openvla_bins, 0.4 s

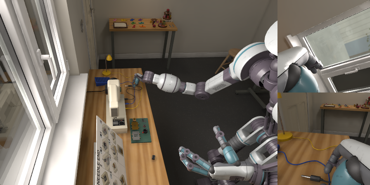R -51 -71 1773, -52 62 59, 4 -67 74, 14, tips 25 34 134, 26 82 135, 9 54 93. L 209 164 664, -47 -63 61, 86 -47 18, 119, tips 21 14 152, 30 -130 154, 6 -130 154. Base. Camera 1136, 5 -76 -65

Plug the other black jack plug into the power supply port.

109 131 153 129 133 115 30 128 128 128 128 128 128 128 128 128 128 128 128 128 128 128 255 128 128 128 128 128 128 128 128 128 128 128 128
